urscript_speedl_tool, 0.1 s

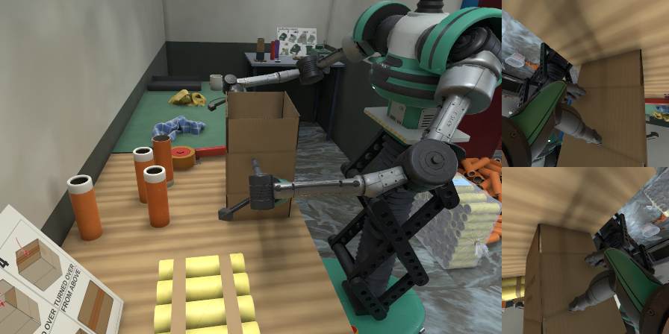R 8 424 1078, 13 6 -99, 59 80 13, 93, tips 15 -7 124, 21 101 126, 4 101 125, -12 101 122, -28 101 104. L 56 434 773, -14 -6 99, -59 -80 -13, 93, tips 16 7 125, 21 -101 126, 4 -101 125, -13 -102 122, -28 -100 105. Base. Camera 599, 2 47 88, 100 -4 0

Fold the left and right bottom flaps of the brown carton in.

speedl(in_tool([-0.014, -0.002, -0.034, 0.01, -0.01, -0.66]), a=5) # right
rq_move(9) # right
set_thumb([0.000, 0.000, 0.000]) # right
set_index([0.000, 0.000, 0.000]) # right
set_middle([0.000, 0.000, 0.000]) # right
set_ring([0.000, 0.000, 0.000]) # right
set_little([0.000, 0.000, 0.000]) # right
speedl(in_tool([-0.007, 0.018, -0.030, 0.05, -0.02, 0.66]), a=5) # left
rq_move(8) # left
set_thumb([0.000, 0.000, 0.000]) # left
set_index([0.000, 0.000, 0.000]) # left
set_middle([0.000, 0.000, 0.000]) # left
set_ring([0.000, 0.000, 0.000]) # left
set_little([0.000, 0.000, 0.000]) # left
set_base([0.000, 0.000, 0.00])
